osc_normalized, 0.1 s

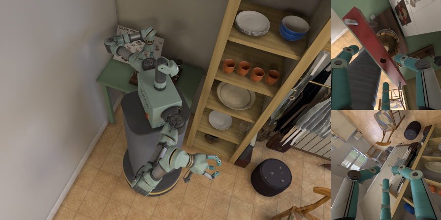R 85 -540 622, 78 -27 -56, 26 96 -11, 30, tips 0 -23 147, 20 11 147, -20 11 147. L 137 526 265, -4 -4 -100, 67 74 -6, 105, tips 0 32 147, 65 -37 147, -64 -38 147. Base. Camera -333 -817 1713, 24 49 -84, 93 -36 6

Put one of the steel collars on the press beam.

[0.000, 0.000, 0.000, 0.000, 0.000, 0.000, 0.57, 0.000, 0.000, 0.000, 0.000, 0.000, 0.000, 0.000, 0.000, 0.000, 0.015, -0.004, 0.028, 0.000, -0.001, 0.020, -0.46, 0.000, -0.021, 0.000, -0.013, 0.006, 0.000, 0.009, 0.007, 0.001, 0.000, 0.000, 0.000]
